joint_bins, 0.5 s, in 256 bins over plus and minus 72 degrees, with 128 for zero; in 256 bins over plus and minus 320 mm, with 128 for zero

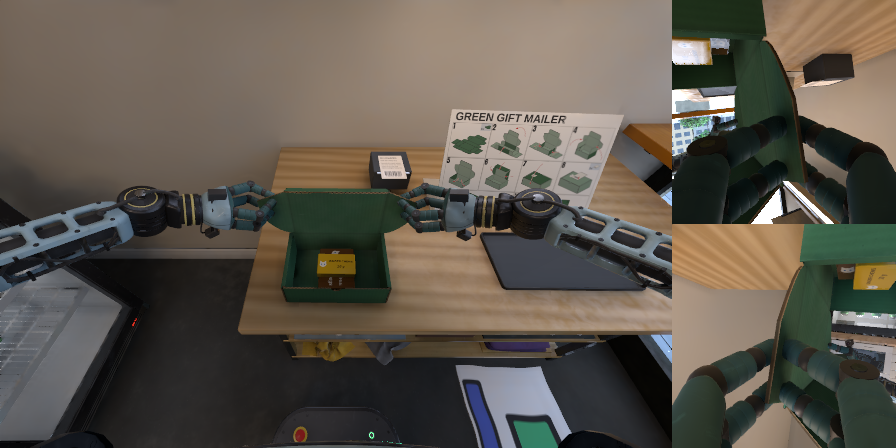R joints 65 73 -83 109 -31 27 2, 511 -150 978, 40 84 -35, -91 38 -14, 0, tips 19 -8 131, 19 5 130, -19 2 129, -19 -11 130. L joints 75 71 -93 107 -24 27 -3, 516 143 977, 39 -85 -35, 92 36 14, 0, tips 19 9 129, 19 -5 129, -19 -5 125, -19 12 128. Torso joints 684. Base. Head 0 50. Camera 129 0 1380, 64 0 -77, 0 -100 0

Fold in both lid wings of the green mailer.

81 131 160 154 137 75 111 0 128 128 128 128 128 128 128 128 128 128 128 128 63 130 180 154 140 78 105 0 128 127 128 128 129 127 128 128 128 128 127 128 128 128 128 128 128 128
